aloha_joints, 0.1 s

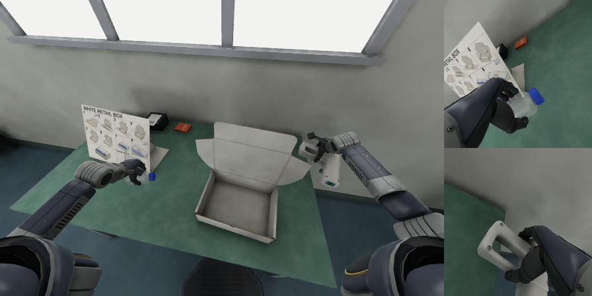R joints 65 64 -83 68 38 -54 41, 592 -488 868, 5 -3 -100, 86 -51 5, 74, tips 15 4 125, 24 93 125, 6 93 125, -10 42 56, -22 42 51. L joints 91 60 -99 105 44 -56 25, 459 363 870, 0 1 -100, -100 -7 0, 43, tips 15 -17 124, 21 -75 125, 4 -75 125, -12 -74 122, -28 -74 109. Torso joints 592. Base. Head 0 48. Camera 113 -2 1451, 67 0 -75, 0 -100 0
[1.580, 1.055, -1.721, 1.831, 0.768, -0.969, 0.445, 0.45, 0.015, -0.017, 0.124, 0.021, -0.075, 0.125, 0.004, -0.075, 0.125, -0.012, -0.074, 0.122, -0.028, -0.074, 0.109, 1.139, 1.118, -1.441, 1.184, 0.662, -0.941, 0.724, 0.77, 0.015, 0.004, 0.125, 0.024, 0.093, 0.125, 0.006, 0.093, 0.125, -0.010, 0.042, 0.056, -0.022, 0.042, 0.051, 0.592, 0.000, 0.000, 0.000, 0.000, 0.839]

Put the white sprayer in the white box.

[1.574, 1.055, -1.720, 1.824, 0.769, -0.967, 0.444, 0.30, 0.013, -0.039, 0.120, 0.021, -0.064, 0.124, 0.004, -0.070, 0.124, -0.012, -0.071, 0.122, -0.028, -0.072, 0.109, 1.130, 1.121, -1.440, 1.177, 0.664, -0.945, 0.723, 0.61, 0.016, 0.042, 0.119, 0.022, 0.072, 0.125, 0.006, 0.075, 0.123, -0.011, 0.043, 0.056, -0.021, 0.041, 0.052, 0.592, -0.037, 0.021, -0.108, 0.001, 0.839]
